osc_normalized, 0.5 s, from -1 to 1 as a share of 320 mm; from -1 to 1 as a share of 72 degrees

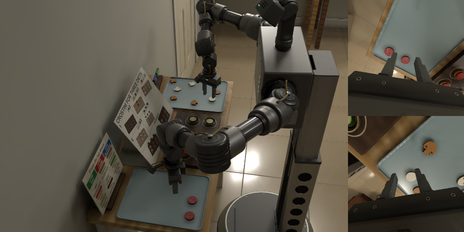R 347 -277 77, 0 0 -100, 87 -50 0, 43. L 451 394 136, 0 0 -100, 25 -97 0, 42. Base. Camera 275 1379 1346, 12 -75 -65, -99 -12 -5

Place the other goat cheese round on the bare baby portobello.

[-0.034, -0.097, -0.090, 0.000, 0.000, 0.000, 0.22, 0.000, -0.001, 0.000, 0.000, 0.000, 0.000, 0.23, 0.000, 0.000, 0.000]
